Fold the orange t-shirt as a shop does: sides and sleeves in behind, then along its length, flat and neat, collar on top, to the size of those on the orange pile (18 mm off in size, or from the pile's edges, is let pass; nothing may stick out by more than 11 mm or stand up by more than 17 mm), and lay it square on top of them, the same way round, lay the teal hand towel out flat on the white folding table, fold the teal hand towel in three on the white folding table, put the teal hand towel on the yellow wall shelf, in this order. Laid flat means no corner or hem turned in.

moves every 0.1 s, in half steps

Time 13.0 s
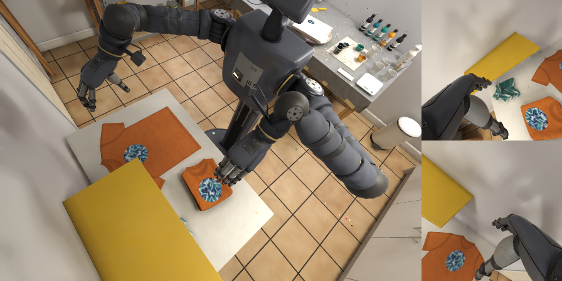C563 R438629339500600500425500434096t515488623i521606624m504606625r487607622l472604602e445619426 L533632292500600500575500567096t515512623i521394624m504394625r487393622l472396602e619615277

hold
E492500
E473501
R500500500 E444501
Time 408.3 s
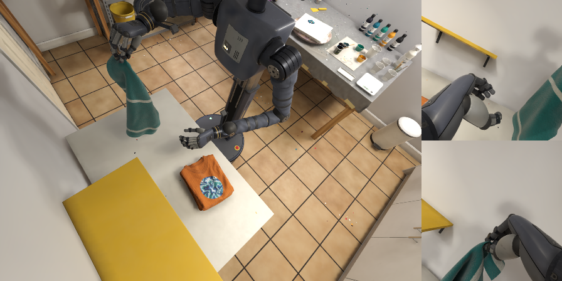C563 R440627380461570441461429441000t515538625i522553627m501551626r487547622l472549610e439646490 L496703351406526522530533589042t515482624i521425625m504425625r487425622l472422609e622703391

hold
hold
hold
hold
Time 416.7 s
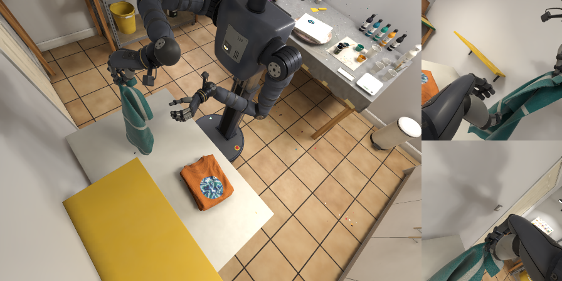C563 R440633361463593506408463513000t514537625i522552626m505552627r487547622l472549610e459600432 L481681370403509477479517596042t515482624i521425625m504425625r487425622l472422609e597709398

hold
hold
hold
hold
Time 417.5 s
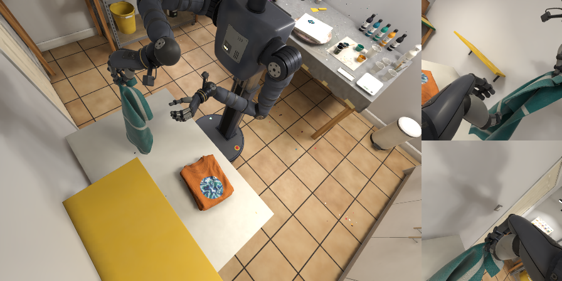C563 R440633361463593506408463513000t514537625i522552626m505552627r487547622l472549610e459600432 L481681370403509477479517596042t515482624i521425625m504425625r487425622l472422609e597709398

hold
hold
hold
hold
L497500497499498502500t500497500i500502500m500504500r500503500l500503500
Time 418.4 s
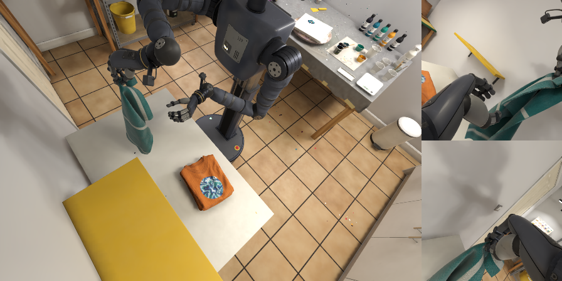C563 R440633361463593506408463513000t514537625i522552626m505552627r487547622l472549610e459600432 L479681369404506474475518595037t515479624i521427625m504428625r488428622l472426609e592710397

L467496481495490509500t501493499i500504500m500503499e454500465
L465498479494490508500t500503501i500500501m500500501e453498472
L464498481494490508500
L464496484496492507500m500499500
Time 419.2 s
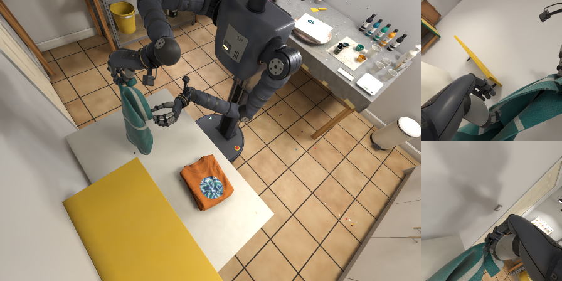C563 R440633361463593506408463513000t514537625i522552626m505552627r487547622l472549610e459600432 L463679360407494463463521590033t515477624i521429625m504429625r488428622l472426609e573708390

L472498487e470490473
L479500494
L488498498
L496498499
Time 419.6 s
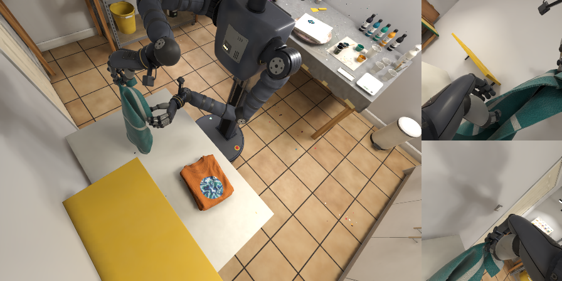C563 R440633361463593506408463513000t514537625i522552626m505552627r487547622l472549610e459600432 L458679358407495463463521590033t515477624i521429625m504429625r488428622l472426609e568706386

hold
hold
hold
hold
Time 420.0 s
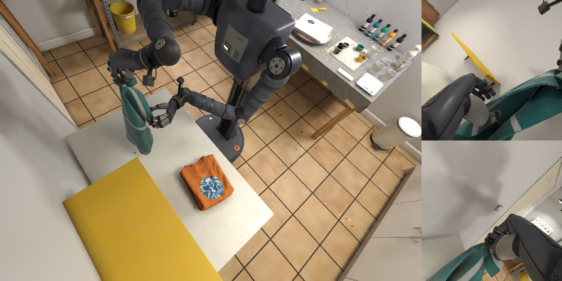C563 R440633361463593506408463513000t514537625i522552626m505552627r487547622l472549610e459600432 L458679358407495463463521590033t515477624i521429625m504429625r488428622l472426609e568706386

hold
hold
hold
hold
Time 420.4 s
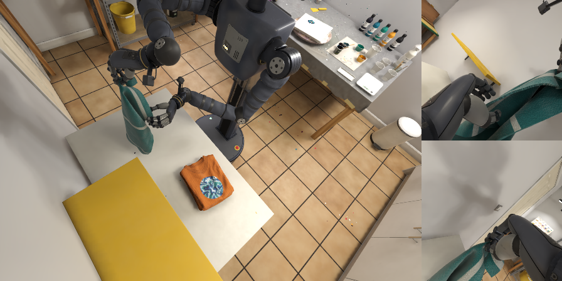C563 R440633361463593506408463513000t514537625i522552626m505552627r487547622l472549610e459600432 L458679358407495463463521590033t515477624i521429625m504429625r488428622l472426609e568706386

hold
hold
hold
hold
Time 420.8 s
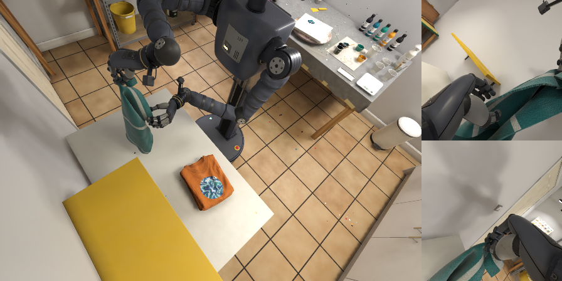C563 R440633361463593506408463513000t514537625i522552626m505552627r487547622l472549610e459600432 L458679358407495463463521590033t515477624i521429625m504429625r488428622l472426609e568706386

hold
hold
hold
hold
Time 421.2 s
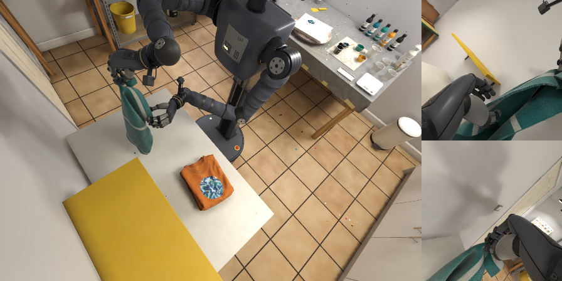C563 R440633361463593506408463513000t514537625i522552626m505552627r487547622l472549610e459600432 L458679358407495463463521590033t515477624i521429625m504429625r488428622l472426609e568706386

hold
hold
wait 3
Lt500496500i500505500m500504500r500505500l500505500
hold
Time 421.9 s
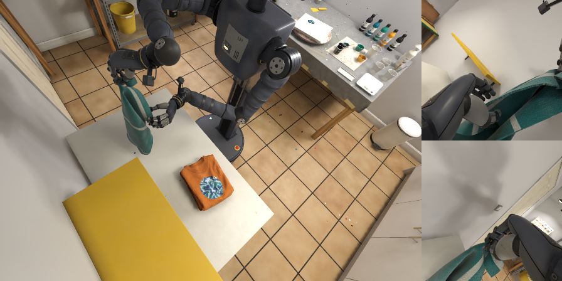C563 R440633361463593506408463513000t514537625i522552626m505552627r487547622l472549610e459600432 L458679358407495463463521590031t515476624i521430626m504430625r487430622l472428609e568706386

Lt500496500i500506500m500504500r500505500l500505500
Lt500496500i500506500m500504500r500505500l500505500
Li500506500m500504500r500505500l500505500
Lt500496500i500506500m500504500r500505500l500506500
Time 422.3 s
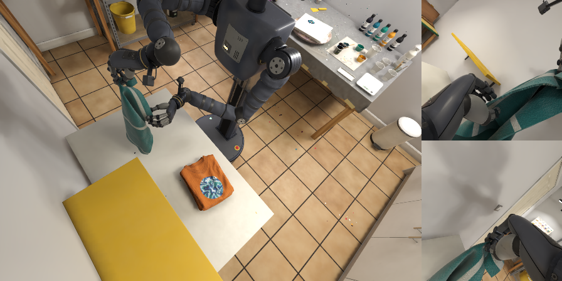C563 R440633361463593506408463513000t514537625i522552626m505552627r487547622l472549610e459600432 L458679358407495463463521590020t515471624i521437626m504435625r487436622l472434609e568706386

Lt500496500i500506500m500504500r500505500l500506500
Lt500496500i500506500m500504500r500505500l501506500
Lt500496500i500506499m500504500r500505500l501506500
Lt500496500i500506499m500504500r500505500l500506500
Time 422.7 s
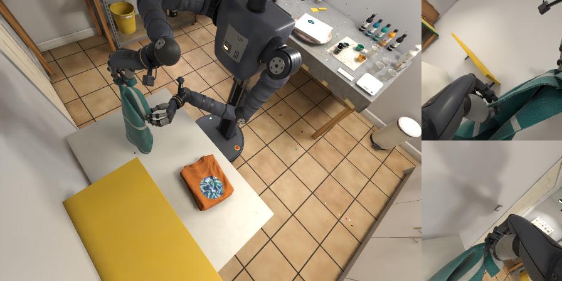C563 R440633361463593506408463513000t514537625i522552626m505552627r487547622l472549610e459600432 L458679358407495463463521590010t515467624i521445626m504440625r487442622l472441609e568706386

Lt499496500i500505499m500504500r500505500l500506500
Lt499496500i500504500m500504500r500506500l500506500
Lt499495500i500505499m500505500r500506500l500505500
Lt500493499m500505500r500505500
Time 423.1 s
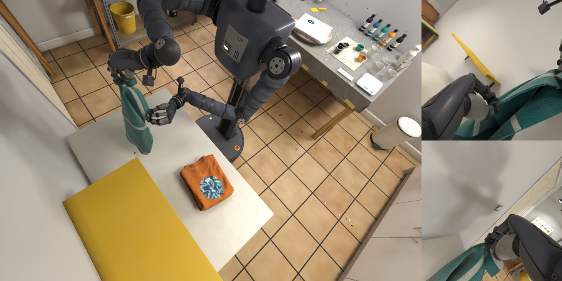C563 R440633361463593506408463513000t514537625i522552626m505552627r487547622l472549610e459600432 L458679358407495463463521590003t515465625i521448626m504446625r487450622l472450610e568706386

Lt500494499m500505500
Lt500497499i500503499m500506500
Lt500496499m500504499
Lt502481494i498510496m500504497
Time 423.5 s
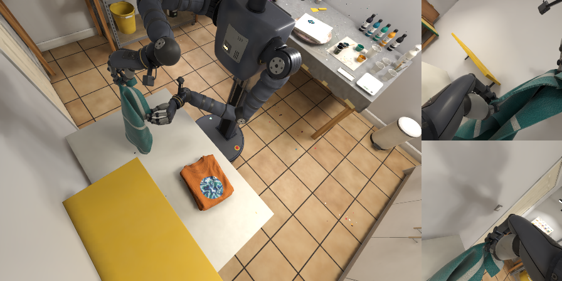C563 R440633361463593506408463513000t514537625i522552626m505552627r487547622l472549610e459600432 L458679358407495463463521590001t515465625i522448626m504449627r487453622l472451610e568706386

Lt504466485i497518492m500507494
Lt506457477i497524488m501511493
hold
Lt506461478
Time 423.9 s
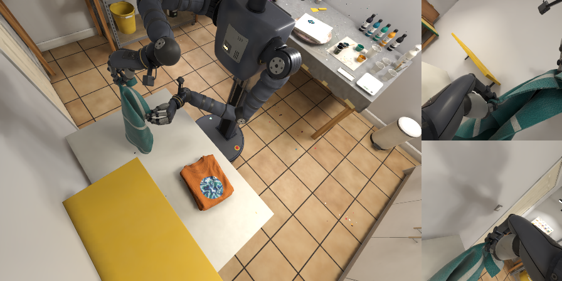C563 R440633361463593506408463513000t514537625i522552626m505552627r487547622l472549610e459600432 L458679358407495463463521590000t514459624i522448626m506448626r487453622l472451610e568706386

hold
hold
hold
hold
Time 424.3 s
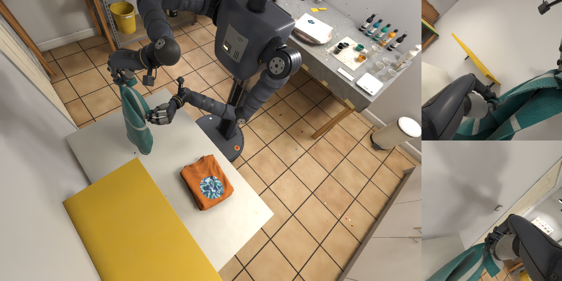C563 R440633361463593506408463513000t514537625i522552626m505552627r487547622l472549610e459600432 L458679358407495463463521590000t514459624i522448626m506448626r487453622l472451610e568706386

hold
hold
hold
hold
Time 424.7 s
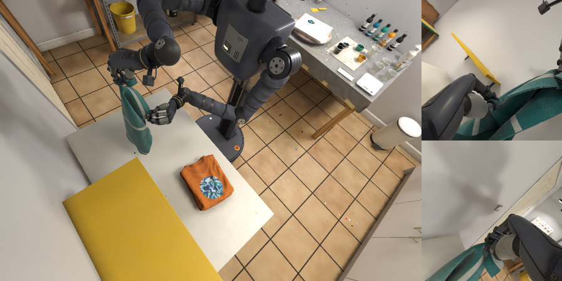C563 R440633361463593506408463513000t514537625i522552626m505552627r487547622l472549610e459600432 L458679358407495463463521590000t514459624i522448626m506448626r487453622l472451610e568706386

hold
hold
hold
hold
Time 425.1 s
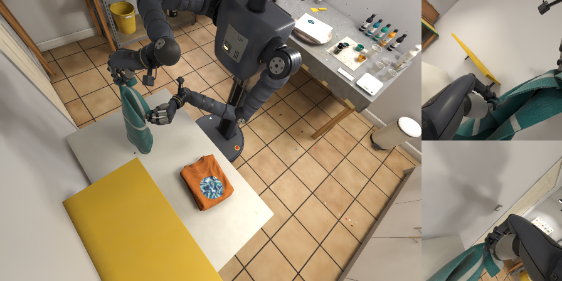C563 R440633361463593506408463513000t514537625i522552626m505552627r487547622l472549610e459600432 L458679358407495463463521590000t514459624i522448626m506448626r487453622l472451610e568706386

R500500503499498502500 L502498501498502499500
R498500506499494502500e494486513 L502494501495504496500
R494498511500488503500e491474526 L504488501492506491500
R492498516499482504500e487468538 L507484501487508487500
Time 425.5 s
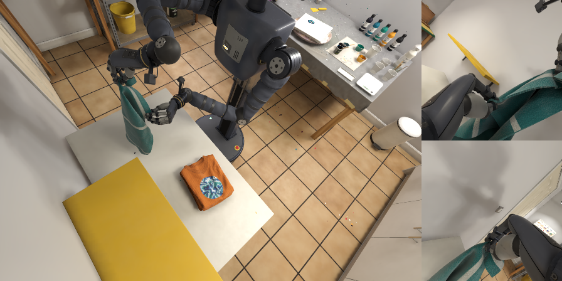C563 R439633362461592503408461509000t514537625i522552626m505552627r487547622l472549610e458598435 L458677358406497466466525591000t514459624i522448626m506448626r487453622l472451610e570706385

R489500522499478504500e481468549 L507480501483512483500
R487498525499476504500e474478554 L506476502482514480500
R488498524499474504500e471490554 L506474502482514480500
R489500522499474504500e471496554 L506474499482514480500
